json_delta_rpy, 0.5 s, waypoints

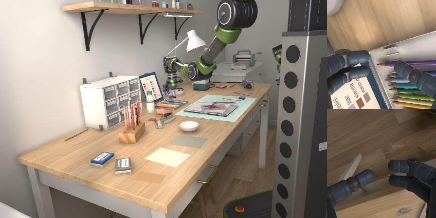R 463 -398 812, 0 0 -100, -35 94 0, 17, tips 0 -18 130, 12 17 131, -12 16 131. L 749 289 776, 49 8 -87, -86 -13 -49, 32, tips 0 25 130, 12 -24 131, -12 -24 131. Base. Camera -849 856 1188, 91 -30 -28, -33 -94 -6

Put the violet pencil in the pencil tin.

{"right": {"position": {"x": 0.1, "y": 0.1, "z": -0.1}, "thumb": {"thumb_x": 0.0, "thumb_y": -0.1, "thumb_z": 0.3}, "index": {"index_x": 0.0, "index_y": 0.1, "index_z": -0.1}, "middle": {"middle_x": 0.0, "middle_y": 0.5, "middle_z": 0.0}}, "left": {"position": {"x": -18.5, "y": 4.4, "z": 8.2}, "rotation": {"roll": -18.5, "pitch": 2.8, "yaw": 45.7}, "grip": 0.26, "thumb": {"thumb_x": 0.0, "thumb_y": -0.1, "thumb_z": 0.3}, "index": {"index_x": 0.0, "index_y": 0.3, "index_z": -0.2}, "middle": {"middle_x": 0.0, "middle_y": 0.4, "middle_z": -0.1}}}
